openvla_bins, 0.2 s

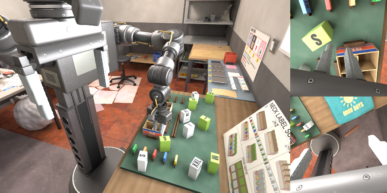R -116 -5 276, 1 86 51, -53 44 -73, 110. L 64 162 768, 0 86 52, -75 -34 56, 24. Base. Camera 648, -1 -86 -51

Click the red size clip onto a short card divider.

128 128 128 128 128 128 255 119 148 97 128 93 106 56 128 128 128
